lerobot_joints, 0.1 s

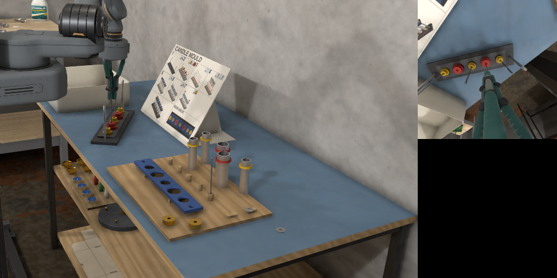R joints 21 -79 47 103 -5 35 47, 400 275 138, -3 2 -100, -3 -100 -2, 2. Torso joints 868. Base. Camera -215 -1425 693, 48 80 -37, 87 -50 5
{"j1.pos": 21.1, "j2.pos": -79.2, "j3.pos": 46.9, "j4.pos": 102.5, "j5.pos": -4.8, "j6.pos": 35.1, "j7.pos": 47.5, "grip.pos": 2, "t1.pos": 868.5, "forward.pos": 0.0, "left.pos": 0.0, "turn_left.pos": 0.0}

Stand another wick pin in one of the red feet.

{"j1.pos": 21.1, "j2.pos": -79.2, "j3.pos": 47.1, "j4.pos": 102.5, "j5.pos": -4.8, "j6.pos": 35.0, "j7.pos": 47.5, "grip.pos": 21, "t1.pos": 868.4, "forward.pos": 0.0, "left.pos": -0.1, "turn_left.pos": 0.0}
